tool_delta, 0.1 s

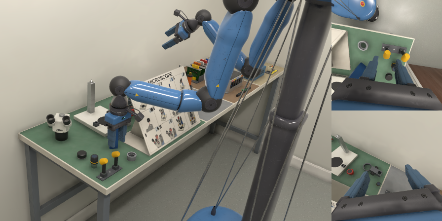R 60 487 1722, -69 64 33, 10 -38 92, 94. L -104 726 1128, 0 100 0, -60 -1 -80, 44. Base. Camera 857, 5 46 89, 99 -11 0

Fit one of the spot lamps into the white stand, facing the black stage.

R500500500 L500501511
